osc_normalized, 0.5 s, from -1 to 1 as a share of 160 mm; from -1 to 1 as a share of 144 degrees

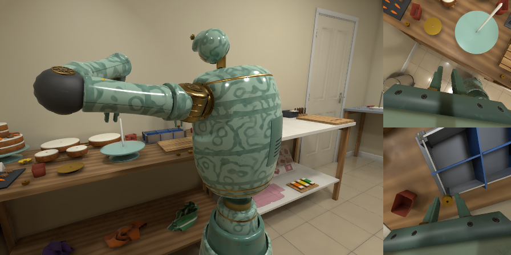R 644 -392 923, 1 1 -100, 61 79 1, 36. L 411 305 1107, 40 0 -92, -24 -97 -10, 22. Base. Camera -253 689 1222, 57 -79 -22, -82 -58 -3

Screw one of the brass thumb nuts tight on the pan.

[0.005, 0.003, -0.002, 0.001, 0.005, -0.322, 1.00, 0.000, 0.000, 0.000, 0.000, 0.000, 0.000, 0.61, 0.000, 0.000, 0.000]
